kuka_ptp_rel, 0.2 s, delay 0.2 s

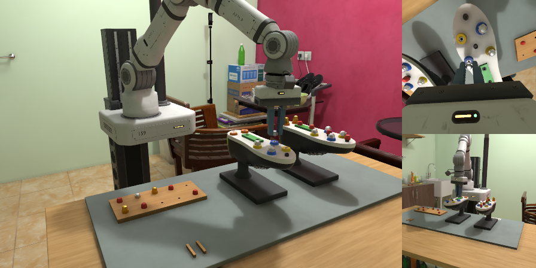R joints -15 40 82 0 58 -141, 655 164 202, -1 0 -100, -40 -91 0, 14. Torso joints 541. Base. Camera 1236 -423 445, -82 49 -30, 52 85 -2

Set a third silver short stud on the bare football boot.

PTP_REL {A1 -0.06, A2 0.15, A3 -0.16, A4 0.00, A5 0.02, A6 0.06}
GRIP(0.0)
